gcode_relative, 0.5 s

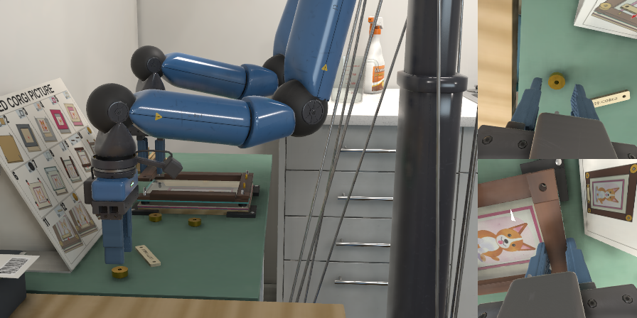R 461 0 75, 0 0 -100, 100 0 0, 25. L 431 410 44, 0 0 -100, 0 -100 0, 42. Base. Camera 176 1349 418, 7 -97 -23, -100 -7 0

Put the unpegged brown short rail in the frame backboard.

T1 G91 G1 X0.1 Y1.3 Z-6.6 A0.0 B0.0 C0.0 S15.8
T2 G91 G1 X-0.4 Y-0.7 Z-0.2
